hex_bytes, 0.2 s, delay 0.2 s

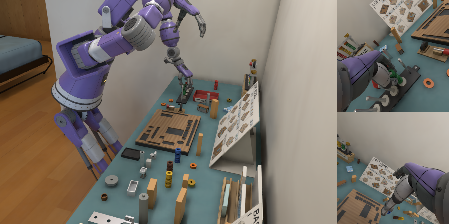R 100 248 1188, 0 100 0, 96 0 -27, 96, tips 15 -12 123, 21 106 124, 4 106 125, -13 107 122. L 136 667 1584, 0 100 0, -83 0 55, 15, tips 15 -33 123, 23 -63 125, 4 -63 124, -10 -43 55. Base. Camera 1552, 3 47 88, 100 -6 0

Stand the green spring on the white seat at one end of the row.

80080080080080080000080080080080080080080080080080080080080180881B800800800FF4800800800800800800800800800800800800800800800
